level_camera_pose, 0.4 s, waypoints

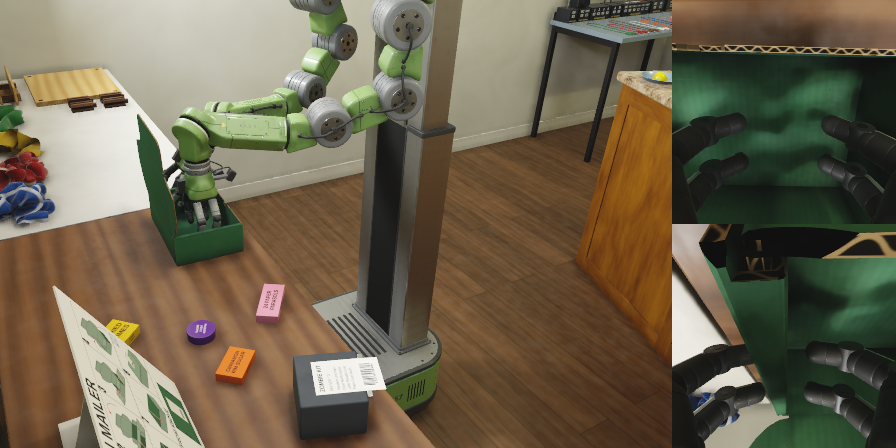R -406 756 1410, -52 81 -27, 47 0 -88, 32, tips 18 -24 130, 18 24 130, -18 23 130, -18 -24 131. L -298 760 1290, 0 100 0, 46 0 -89, 58, tips 18 36 138, 18 -37 138, -18 -37 137, -18 37 137. Base. Camera 800, 2 50 87, 100 -3 0
R398689603448581473547500412032t500500500i500500500m500500500r500500500 L425690572500600500546500411058t500500500i500500500m500500500r500500500 B500500500

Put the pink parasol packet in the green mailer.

R402682605460589479546500411036t500498500i500501501m500502500r500498499 L428681568501600500548500412039t500491498i500514496m500515496r500486496
